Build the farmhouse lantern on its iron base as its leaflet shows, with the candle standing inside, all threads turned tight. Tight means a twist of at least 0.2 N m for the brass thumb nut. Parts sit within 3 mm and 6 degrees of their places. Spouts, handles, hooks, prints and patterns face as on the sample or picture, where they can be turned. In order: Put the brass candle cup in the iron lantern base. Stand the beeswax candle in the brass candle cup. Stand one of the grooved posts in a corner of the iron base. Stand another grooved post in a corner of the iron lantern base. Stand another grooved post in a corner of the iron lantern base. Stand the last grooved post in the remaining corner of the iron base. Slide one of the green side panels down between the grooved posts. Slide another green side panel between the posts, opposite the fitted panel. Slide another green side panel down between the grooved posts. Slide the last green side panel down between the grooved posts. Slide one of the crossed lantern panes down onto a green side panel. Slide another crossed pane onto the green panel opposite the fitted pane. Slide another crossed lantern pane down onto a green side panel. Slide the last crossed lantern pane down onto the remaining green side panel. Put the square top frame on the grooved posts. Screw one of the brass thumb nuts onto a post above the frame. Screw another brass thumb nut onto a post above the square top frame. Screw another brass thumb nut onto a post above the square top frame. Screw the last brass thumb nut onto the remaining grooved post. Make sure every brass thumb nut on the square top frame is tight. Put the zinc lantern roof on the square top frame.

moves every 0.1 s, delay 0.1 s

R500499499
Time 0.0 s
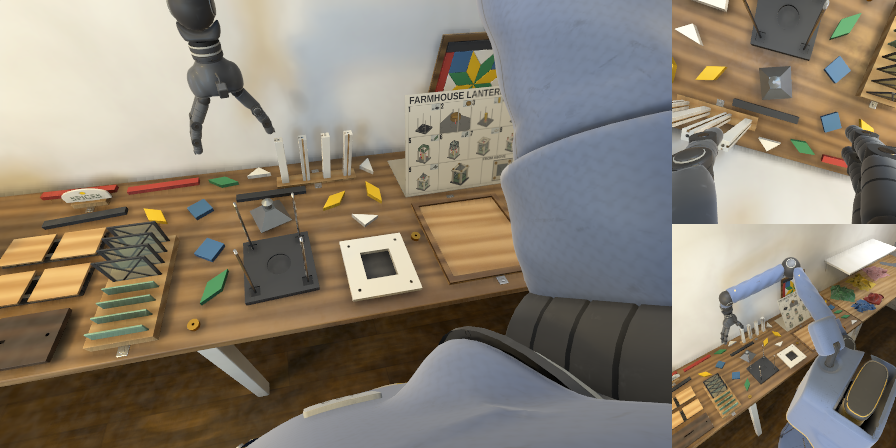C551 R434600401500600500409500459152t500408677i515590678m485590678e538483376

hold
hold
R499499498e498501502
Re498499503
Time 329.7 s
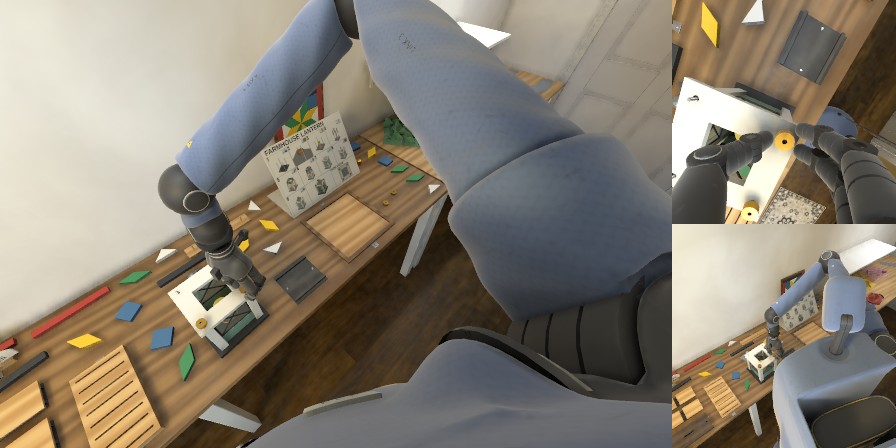C551 R436673333500600500593500463027t500475677i515524678m485524678e509526385

R500498498500451500500
R500498498500451500500e493486494
R500499498500451500500
R500499498500451500500
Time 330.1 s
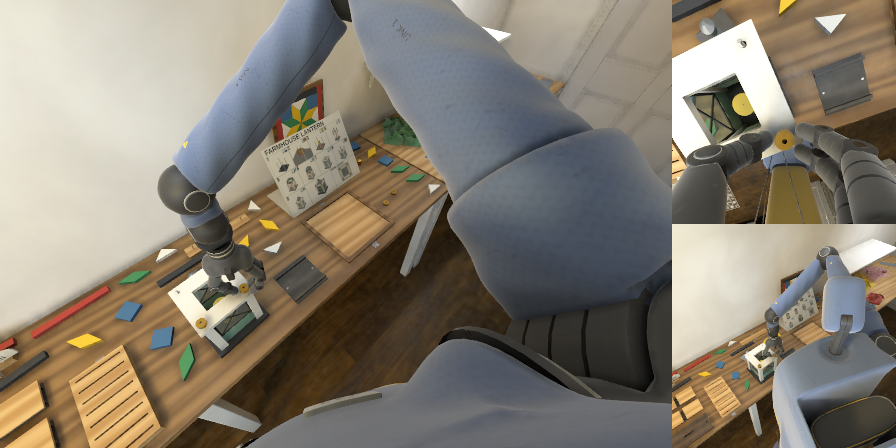C551 R436673333500600500590500544027t500475677i515524678m485524678e505519382

R500499498500451500500e492487493
R500499499500451499500
R500498498500451499500
R501499498500451500500
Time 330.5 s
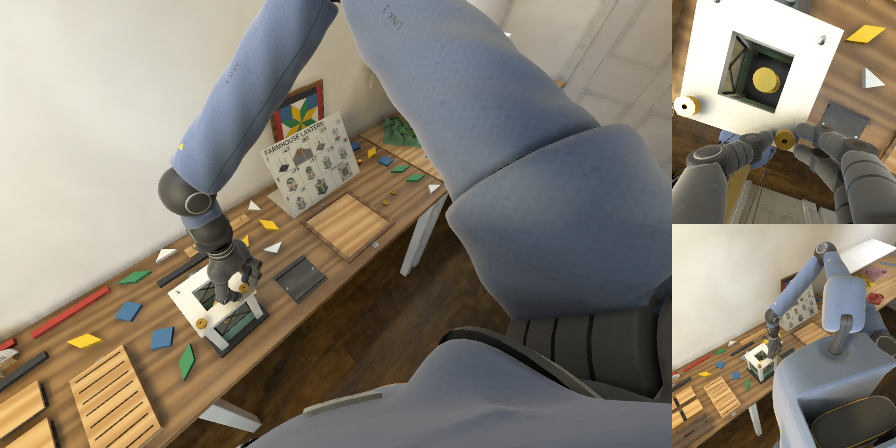C551 R436673333500600500544500590027t500475677i515524678m485524678e501512378

R501499499500451500500e494487493
R500501499500452500500
R500502499500456500500e486484488
R500500500500473500500
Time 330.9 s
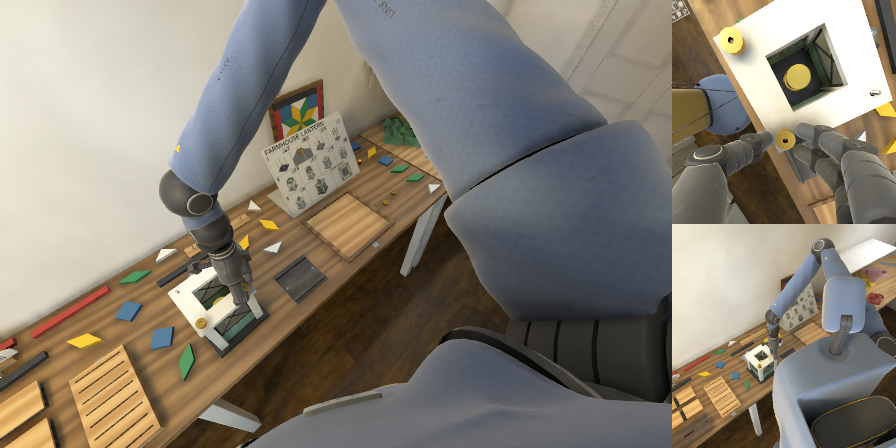C551 R437673333500600500462500593027t500475677i515524678m485524678e497506375

hold
hold
hold
R500499498t500505500i500496501m500496501e499499499
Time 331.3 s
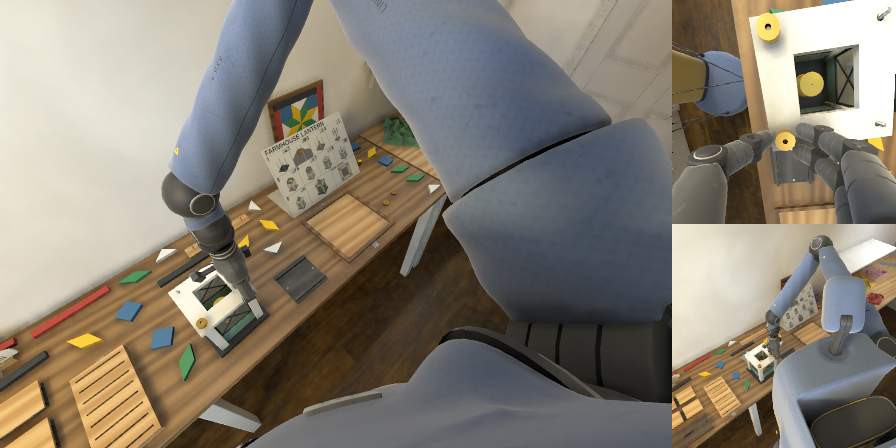C551 R437673333499600500441499581027t500475677i515524678m485523678e494503372

R500498496
R500498496500502499500t500505500i500495500m500495500
R500499498500506500500t500501500i500499500m500499500
R500499498500517500500t500506498i500494498m500495498
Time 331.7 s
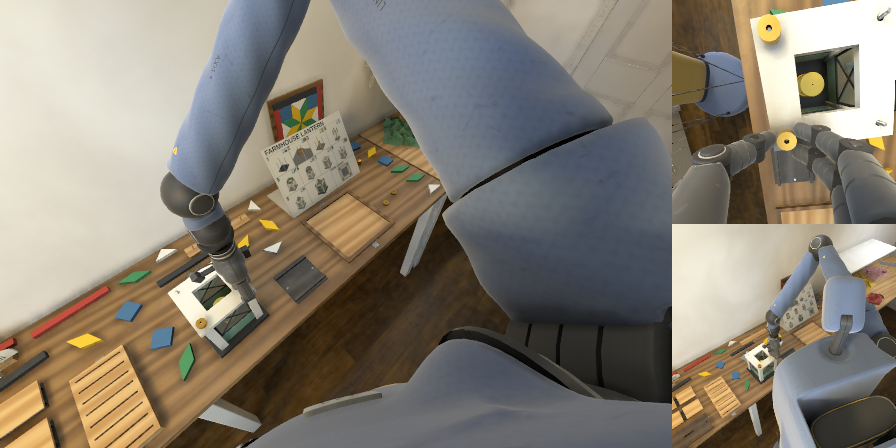C551 R437673333500600500442500581020t500479677i515521679m485520678e493502371

R500499498500528500500t500511495i500491496m500491496
R499499499500538500500t500511495i500490496m500490496
R498499499500545500500t500512495i500489496m500490497e509514509
R498499499500548500500t500515493i500487495m500489496
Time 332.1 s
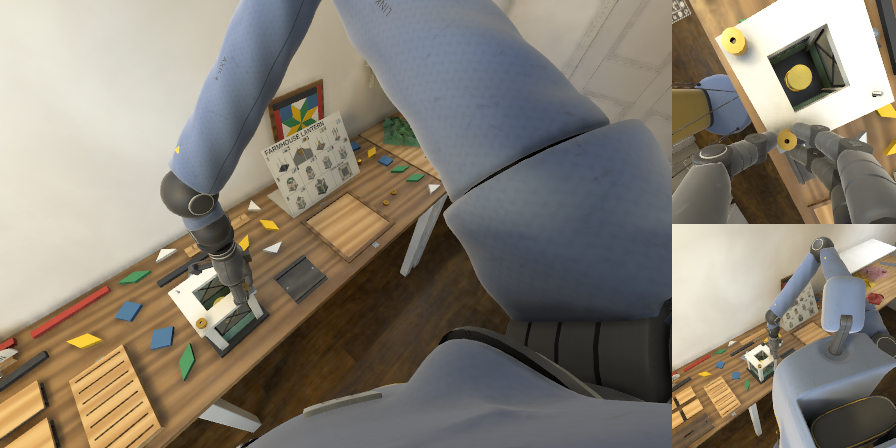C551 R437673332500600500470500595015t500481676i515519678m485518677e497506375

R498498499500549500500t500519492i500484494m500487495
R499499499501549500500t500521490i500483493m500486494e509515509
R499498500501549500500t500520491m500486495
R499498500500549500500t500521491
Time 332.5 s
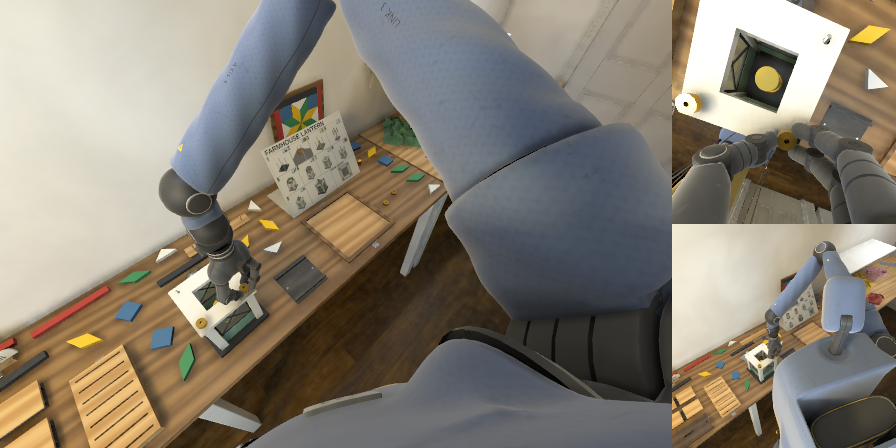C551 R436673332500600500550500587013t500482676i515518677m485516677e500512378

R499498500500548500500i500484494e510515508
R500498500501548500500
R500499500501549500500t500520491m500489495e509514507
R500499500500549500500t500519492i500485495m500489496
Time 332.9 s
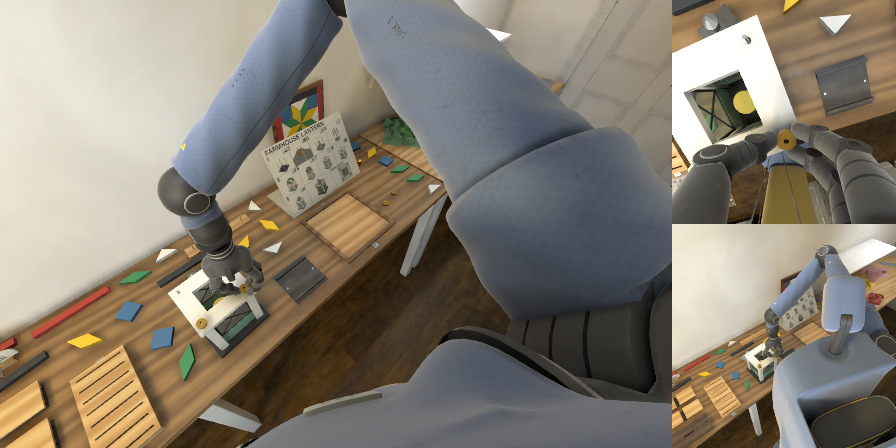C551 R436673333500600500595500530013t500481676i515518677m485515677e504519382

R501498500500548500500i500486495m500490496
R501498500501548500500e509514506
R501499500501549500500t500518492i500487495
R502499500500549500500m500491497e509514505
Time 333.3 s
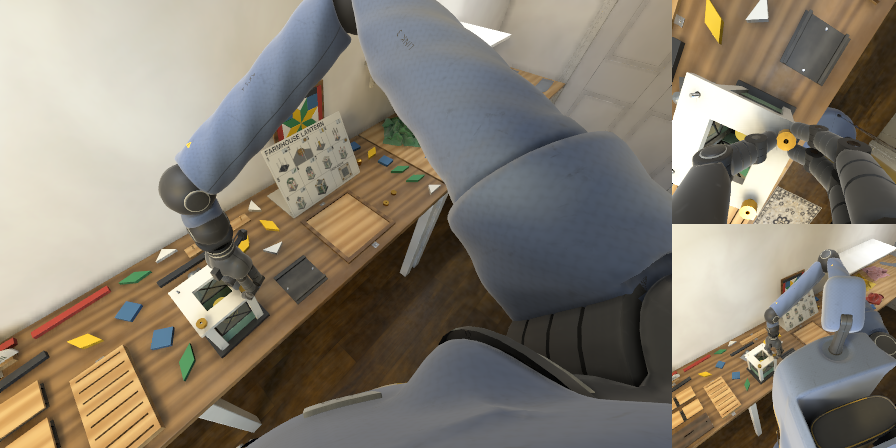C551 R436673333499600500591500458013t500481676i515518678m485516677e509525384

R502498500500548500500t500517493i500488495
R502499499500548499500t500516494i500489496m500492497
R503499499500549499500e508514504
R503499499500548500500
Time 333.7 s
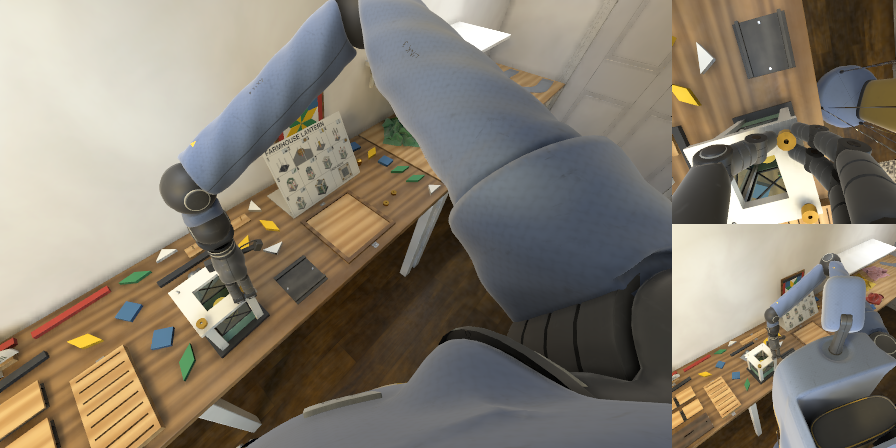C551 R436673334499600500546500411014t500481676i515518678m485516677e512532387

R503499498501548500500t500515494
R503499497501549499500t500514494i500490496m500492497e506513504
R502499497500548499500t500513494
R502499497500547500500e507512503
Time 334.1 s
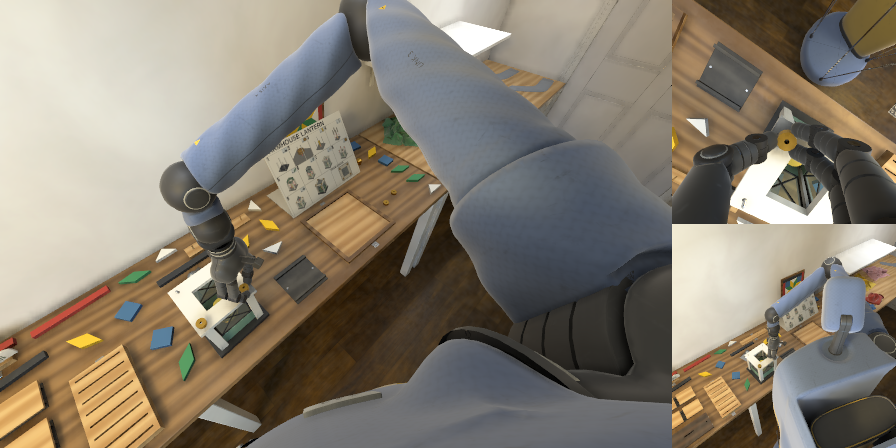C551 R437673334499600500474500403014t500482676i515518678m485517677e515537388

R501499497500547500500t500513495i500490496m500489496
R501499497500546500500t500514495i500489496m500487496
R500499497500546500500t500514494i500488495m500486495e506512502
R500499497501547500500
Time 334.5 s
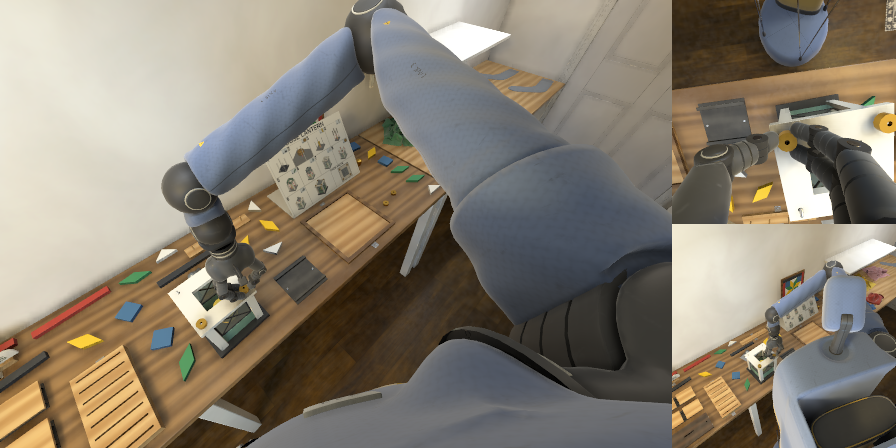C551 R437674334500600500417500445013t500483675i515517678m485518678e518543390

R500499497501547500500t500513494m500487495
R500499497500546500500i500489496m500488496
R499499497500546500500
R499499497500547500500
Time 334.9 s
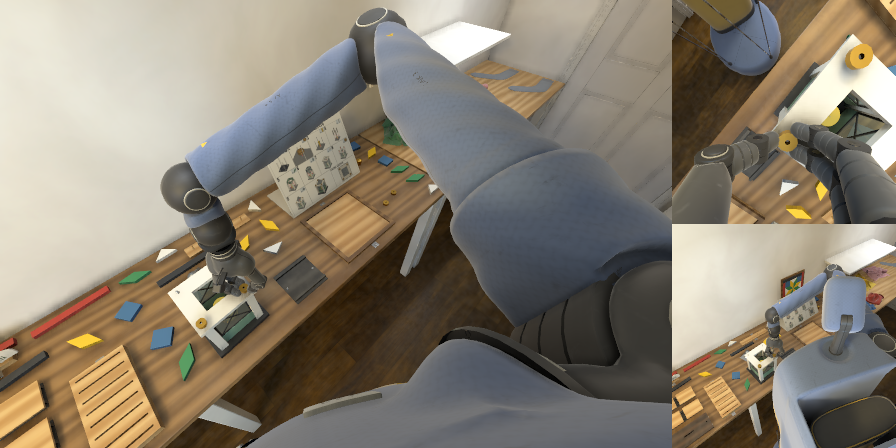C551 R437673333499600500401499513012t500483675i515518677m485518678e520548390

R499499498500538500500e501504501
R500499498500519499500t500512495
hold
R500499499500500500500
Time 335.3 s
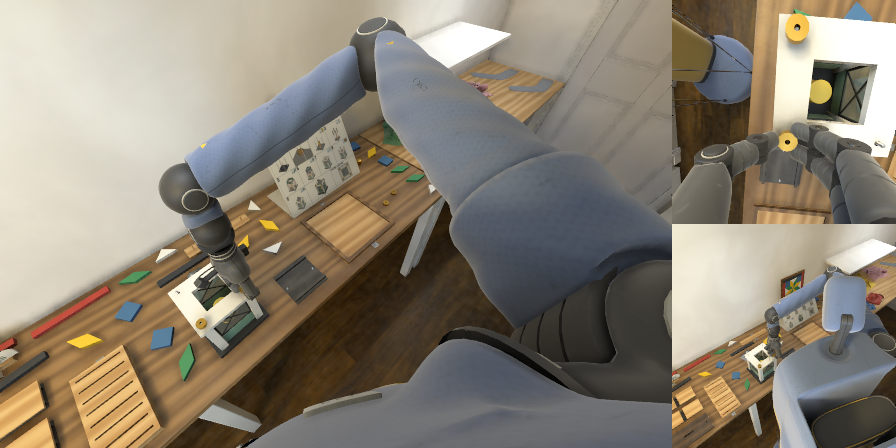C551 R437673332500600500426500567012t500483675i515518678m485518678e519551390

hold
R500498499500499500500t500507497i500494498m500494498
R500498499500497500500t500501500i500499500m500499500
R499498500500490500500t500499500i500501500m500501500
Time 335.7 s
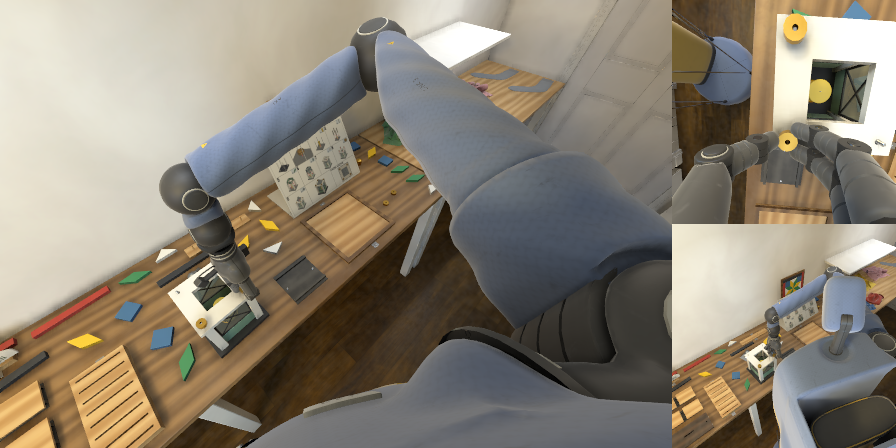C551 R437673332500600500426500568013t500483675i515518678m485518678e520551390

R499498500500478499500t500498500i500502500m500503500
R500498499500467499500t500497500i500503500m500504500e497492499
R500499499500459500500i500503500m500504500
R499499499500455500500t500498499i500502499e498490499
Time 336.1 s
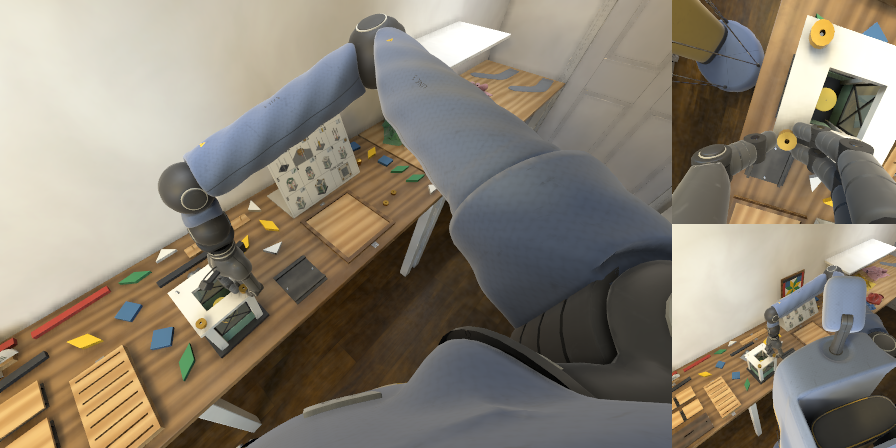C551 R437673333500600500413500549018t500480676i515520678m485521678e519549390

R499499500500453500500m500501500
R499498500500453500500t500498500i500501500e497488498
R500499499500453500500t500498501
R499499499500453500500t500498501e498489499
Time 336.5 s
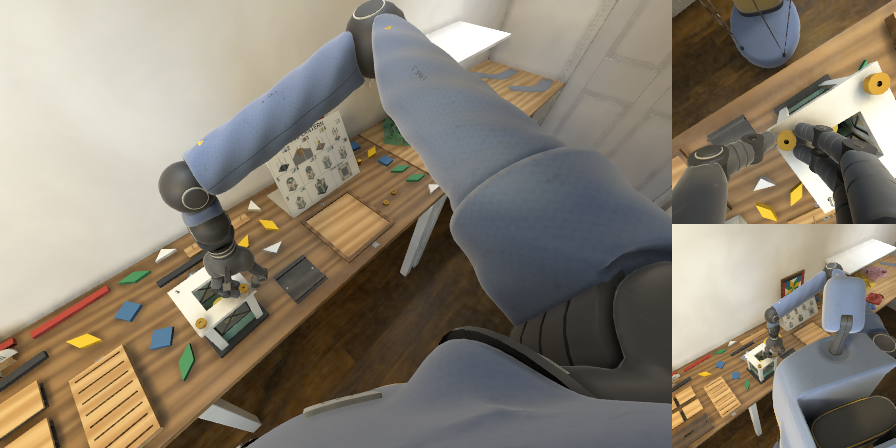C551 R437672333500600500404500473023t500477675i515523677m485523678e517543389

R499499499500453500500t500498501i500501500
R499499500500453500500e497488498
R499499499500453500500
R499498499500453499500m500501500
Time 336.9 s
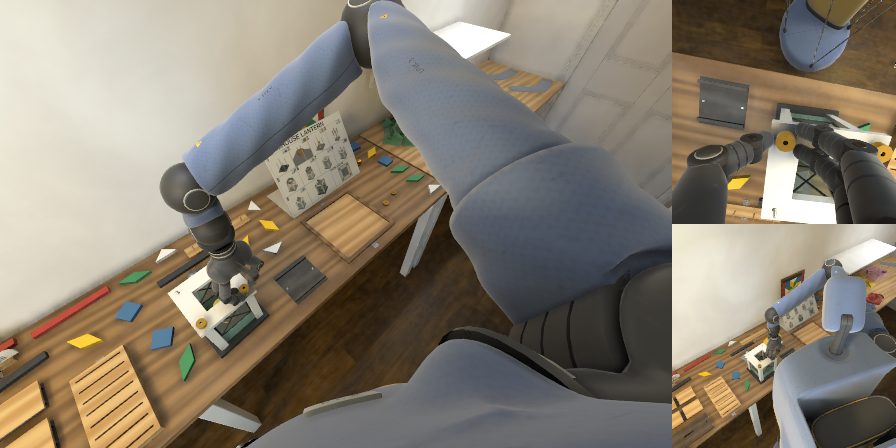C551 R437673334500600500445500416026t500475677i515524678m485523678e515538389

R498499498500453499500e495488498
R498499499500453500500
R499498499500453500500e496487497
R499499498500453500500
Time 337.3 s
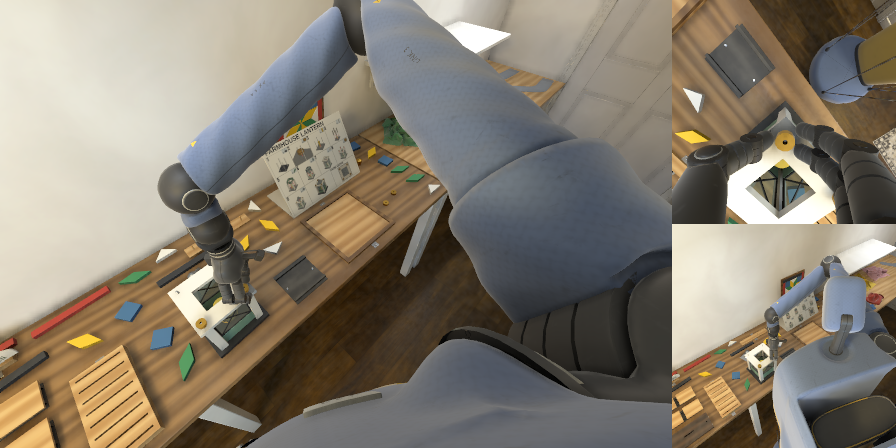C551 R436673334500600500514500401027t500475677i515524678m485524678e513533387

R499499498500453500500e494488496
R498499498500453500500
R499499498500453500500e495487496
R499498498500453500500
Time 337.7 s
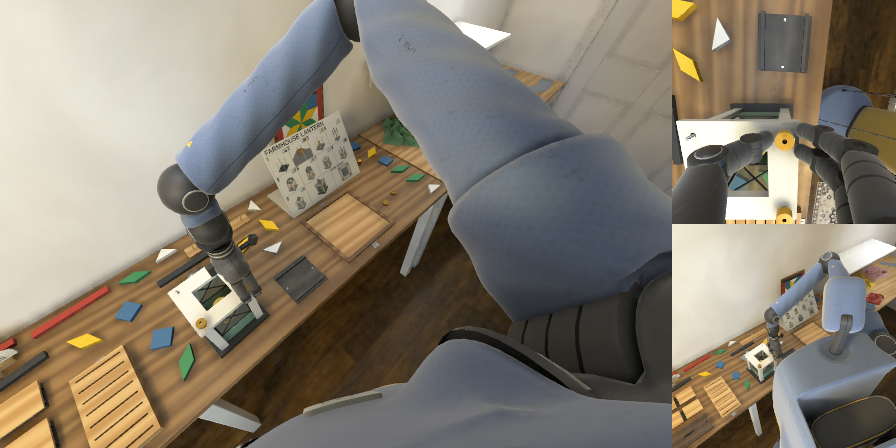C551 R436673333500600500576500435027t500475677i515524678m485524678e509527385

R499499498500452500500
R499499498500451500500e493487495
R500498498500451500500
R500499498500451500500
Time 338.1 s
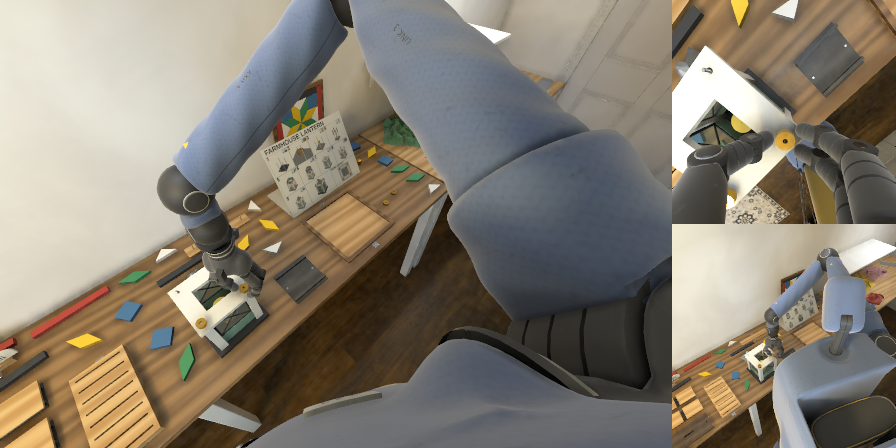C551 R436673333500600500600500503027t500475677i515524678m485524678e506521383

R500499497500451500500e492487493
R500499498500451499500
R500498498500451499500
R500498498500451500500e493486493
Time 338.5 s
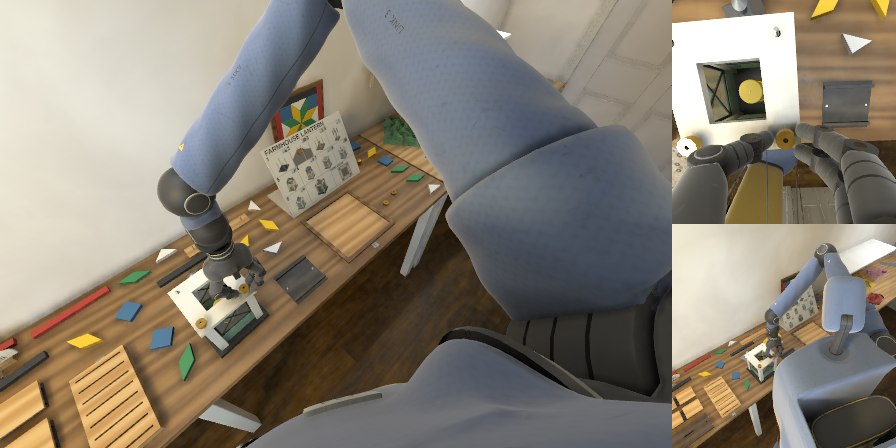C551 R436673333500600500571500570027t500475677i515524678m485524678e501514379

R501499499500451500500
R501499499500451500500
R500499498500451500500e492487492
R500499499500451500500
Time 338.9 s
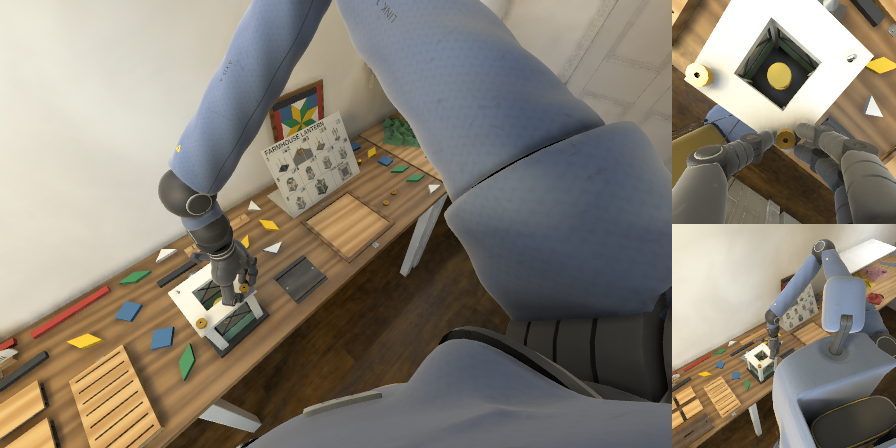C551 R437673333500600500504500600027t500475677i515524678m485524678e498508376

R500498499500452499500
R501499499500468499500e494492494
R500499499500488500500
hold
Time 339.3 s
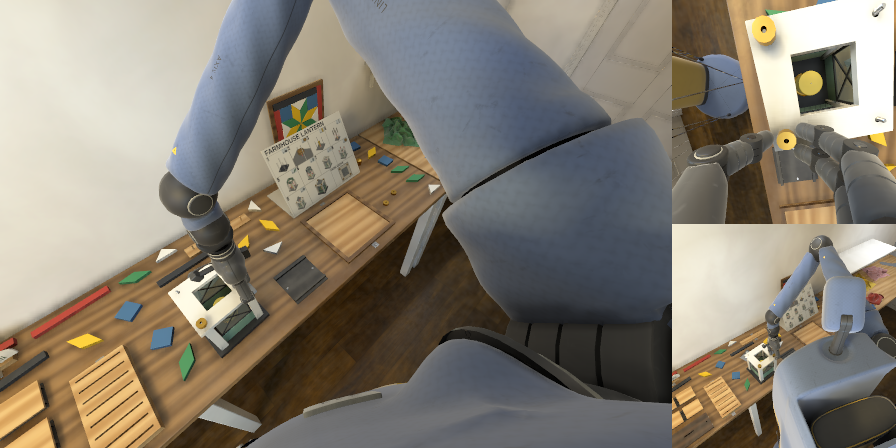C551 R437673333500600501443500582027t500475677i515524678m485524678e494502372

R500499499500500500500
hold
Rt500503500i500498500m500498500
Rt500505500i500496500m500495500
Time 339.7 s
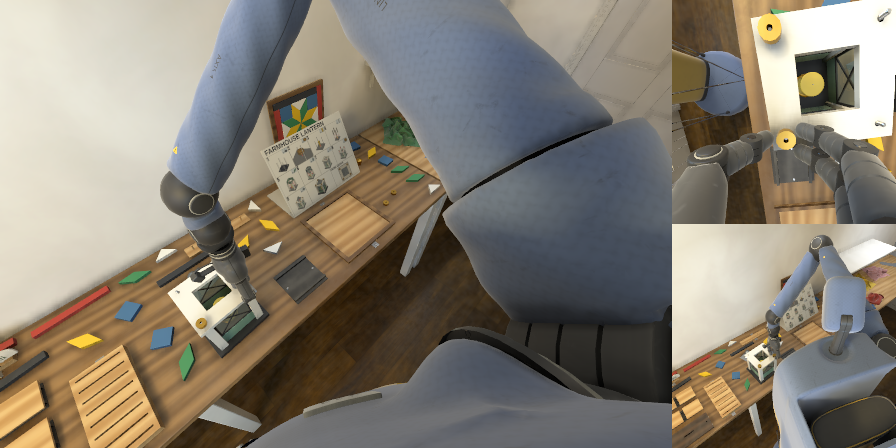C551 R437673333500600500441500581027t500475677i515524678m485524678e494502372

R500499497500501500500t500505500i500496500
R501500498500503500500t500504500i500496500m500495500
R500500498500504500500i500496500m500496500
R499499498500513500500t500505498i500497499m500497499
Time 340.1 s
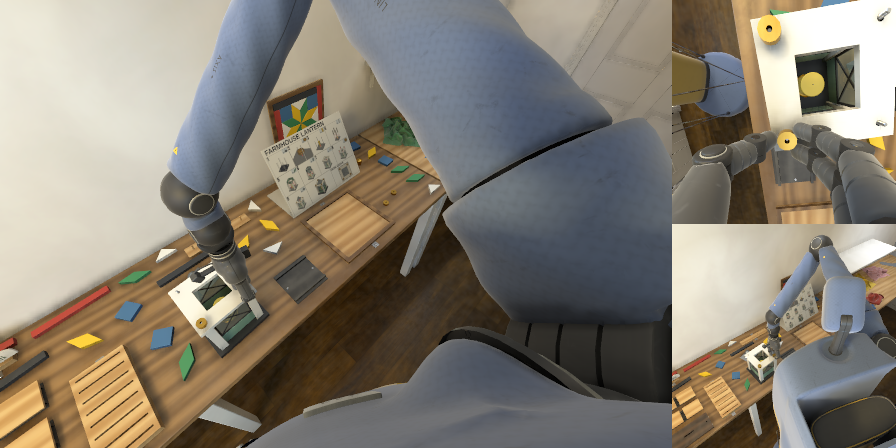C551 R437673333500600500443500582017t500480677i515521678m485520678e494503372

R499499498500526500500t500511495i500492497m500492497
R499499498500537500500t500514494i500490496m500489496e508510508
R499499498500544500500m500490496
R499499499500548500500t500514494i500490496m500490496
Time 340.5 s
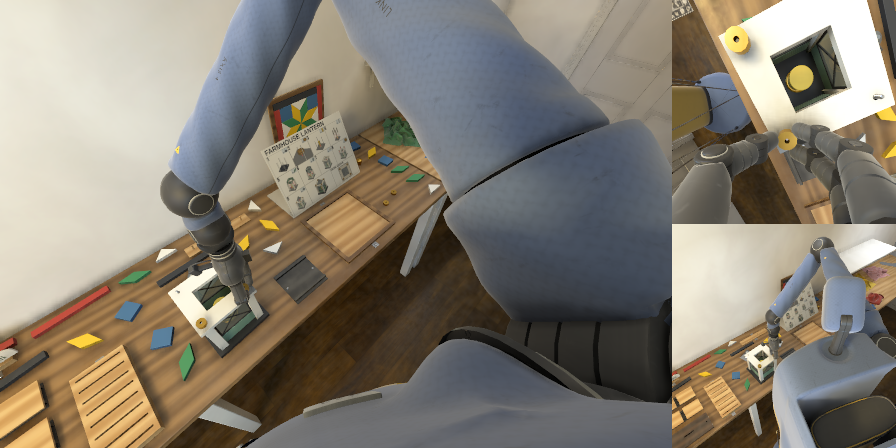C551 R437673332500600500475500597014t500482676i515519677m485518678e496506374

R499498499500549500500t500515494i500488496m500489496e510515509
R499499499500549500500i500489496
R499499500501548500500m500490496
R499498500501548500500t500514494e509515508
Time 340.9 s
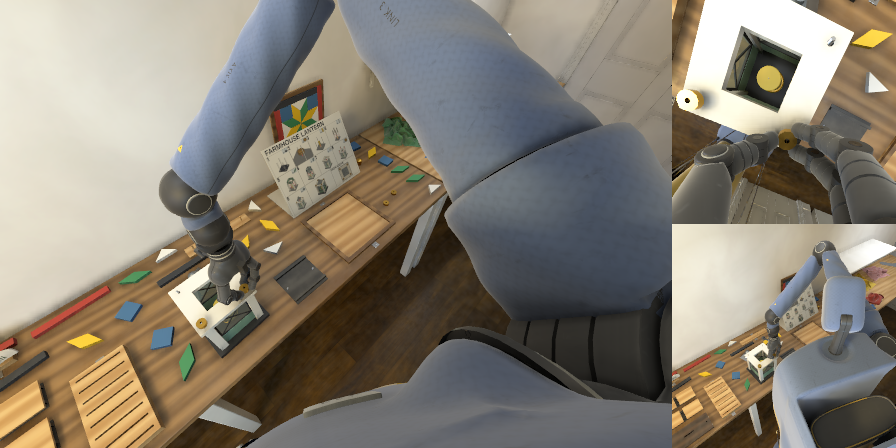C551 R437673332500600500538500592013t500483676i515519677m485517677e501512378

R499499500500549500500
R500499500500549500500
R501498500500549500500e509514506
R501499500500548500500i500491497m500492497
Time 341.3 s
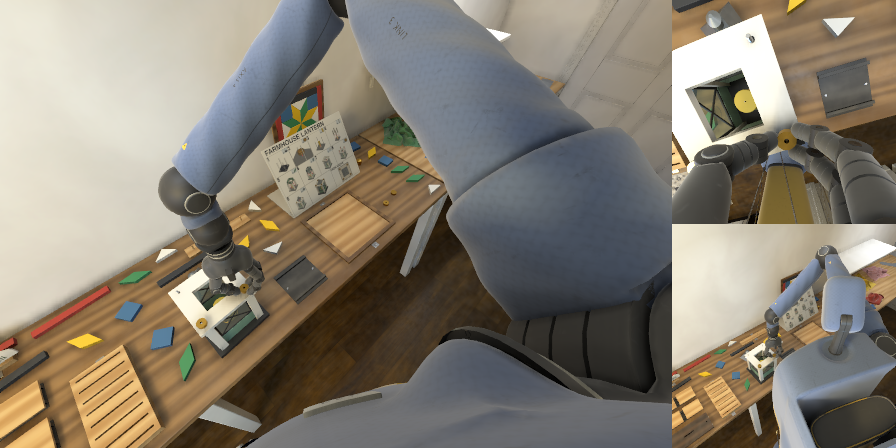C551 R436673333499600500594501533013t500482676i515518677m485517677e505519382

R501499500501548499500
R501498500501549499500e508515506
R501499500500549500500
R502499499500548500500e510514506
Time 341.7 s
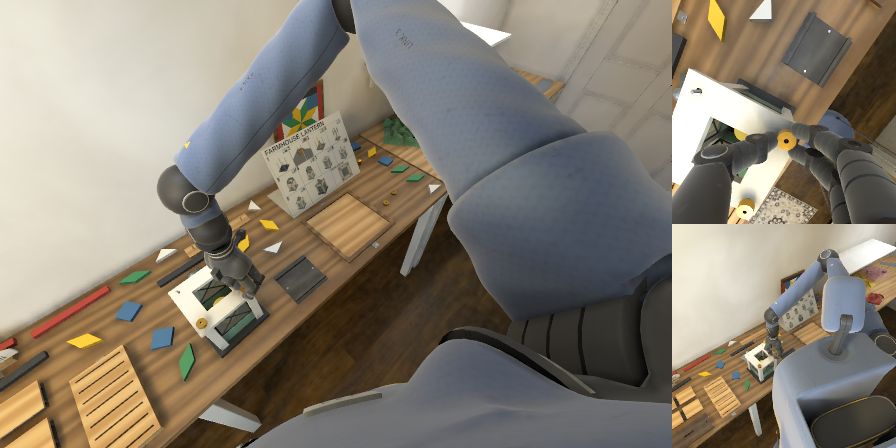C551 R436673333500600500592500461013t500482676i515518677m485517677e508525384

R503498499500548500500
R502499499500549499500
R502499498500549499500e507514504
R503499498501548500500
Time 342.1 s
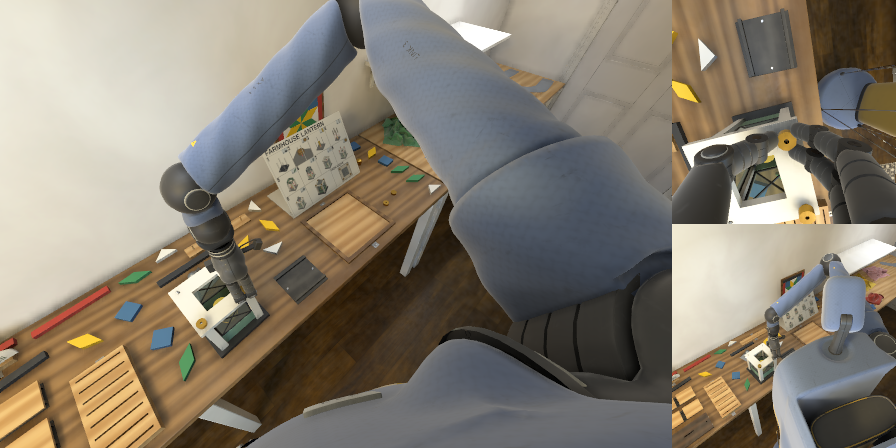C551 R436673334499600500550500413013t500482676i515517677m485517677e513532387

R503499498501548500500
R502499497500547500500e508513504
R502499497500546500500
R502499496500546500500
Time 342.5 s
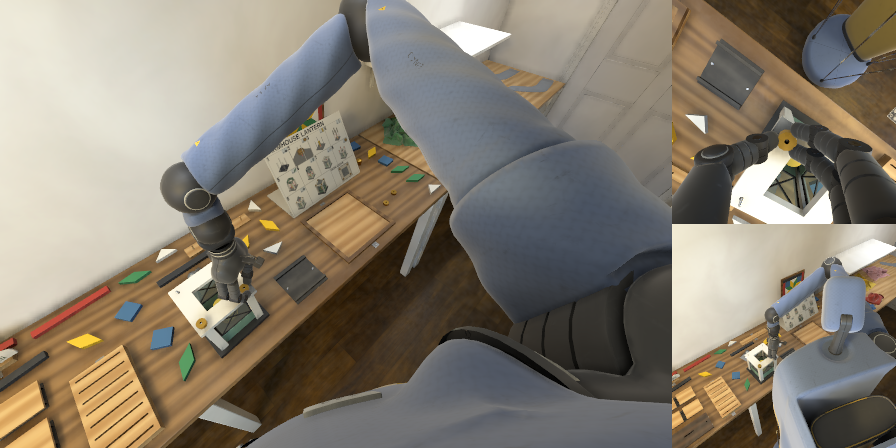C551 R437673334499600500478500402012t500482676i515517677m485517677e515537388

R502498496500547500500e506513502
R501498496500547500500e505509502
R501498496500546500500e504512501
R501499496500546500500e506514502
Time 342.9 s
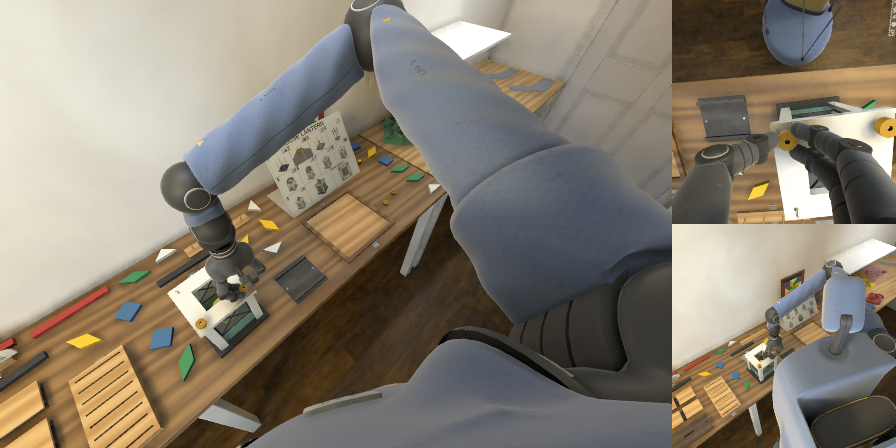C551 R437673333499600500415500448012t500483676i515518677m485518677e517542389

R500498496500546500500t500512495m500490496e506514502
R500499496500546500500e503512503
R499499496500547500500
R499498496500547500500
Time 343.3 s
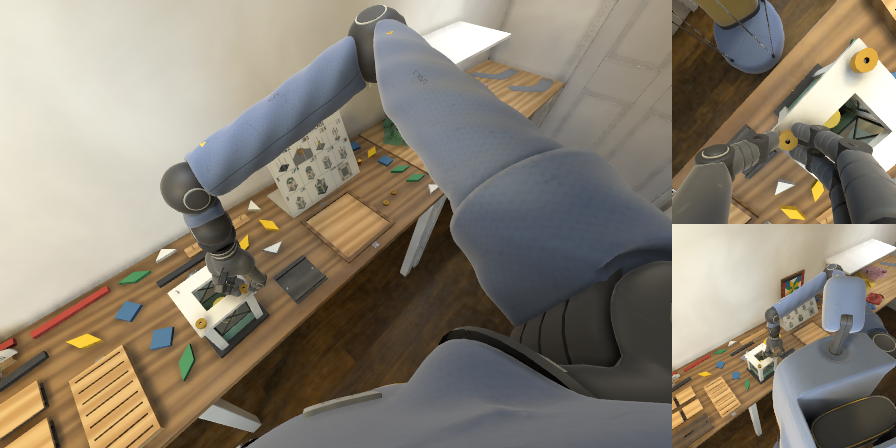C551 R438673333500600500401499516012t500484676i515518677m485518677e519547390

R499498497500542500500
R499499498500525500500e502504501
hold
R500498498
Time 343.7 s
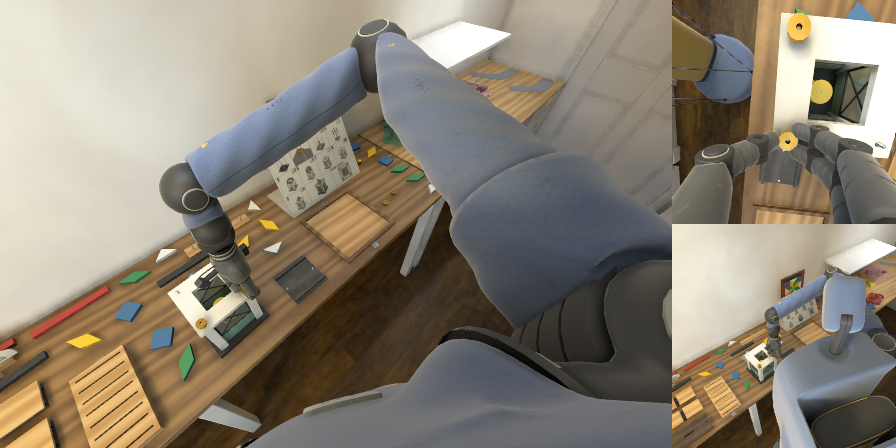C551 R437673332500600500424500566012t500484676i515518677m485518677e520551390

Rt500510496i500492497m500491497
Rt500505498i500495499m500495499
R499498499500498500500t500502500i500499500m500498500
R498498500500493500500t500499500i500501500m500501500
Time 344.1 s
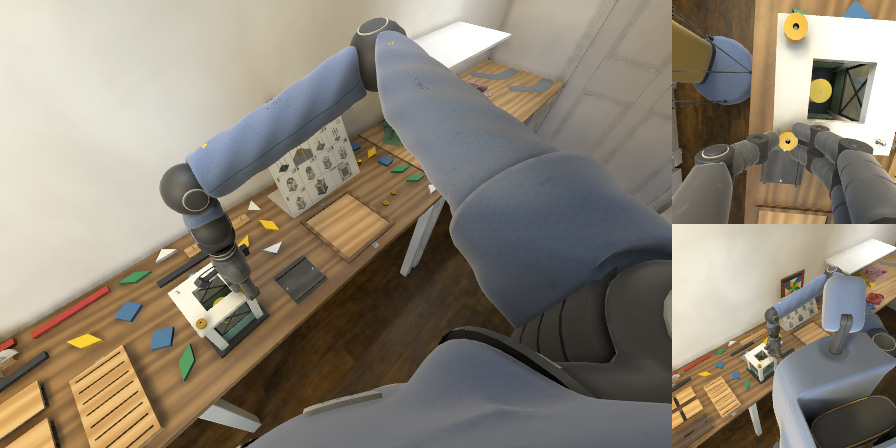C551 R437673332500600500426500568013t500483676i515519677m485518677e520551390

R498498500500482499500t500498500i500502500m500502500
R499498499500471499500t500497499i500503499m500504499
R499499499500462500500i500503500m500504500e500491500
R499499500500456500500t500498499i500501500m500503500
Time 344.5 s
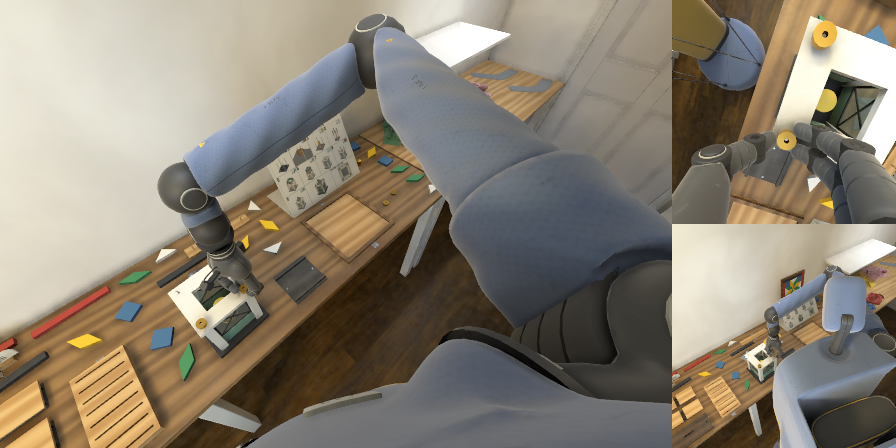C551 R437673333500600500408500539019t500479676i515521677m485521677e519550390

R500499500500453500500m500501500
R499498500500453500500e500488500
R499499499500453500500t500498500i500501500
R499499499500453500500t500498501e497489498
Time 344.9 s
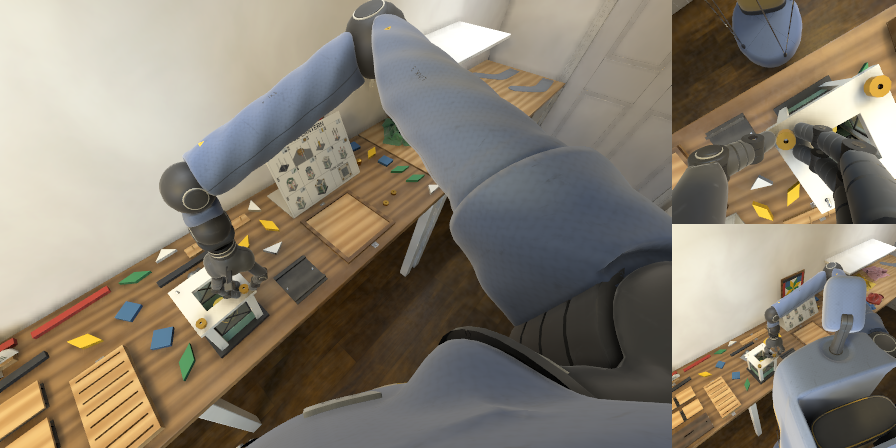C551 R437673333500600500405500470022t500478675i515522677m485523677e518545390

R499499499500453500500t500498501m500501501
R499498500500453499500t500498501i500501501e496488498
R499498499500453499500
R499499499500453500500e495488497
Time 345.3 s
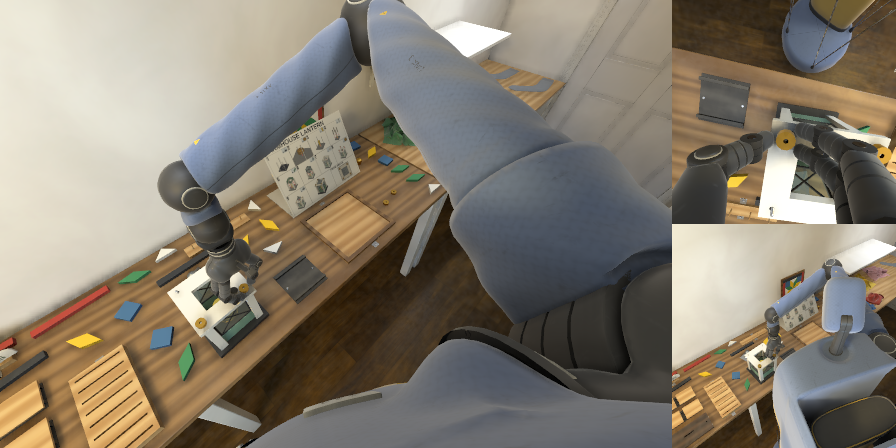C551 R436672334500600500448500414026t500475676i515523678m485524678e515539389

R499500499500453500500
R498499499500453500500
R499499499500453500500e497488498
R499499498500453500500
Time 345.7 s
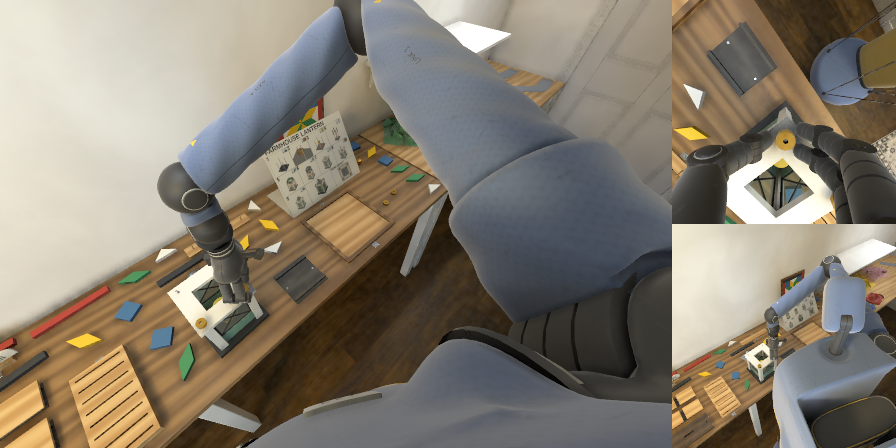C551 R436673334500600500518500402026t500475676i515524678m485523678e513534387

R499499498500453500500e494487496
R498498498500453500500
R499498498500452500500m500501500
R499499498500451500500e495486496
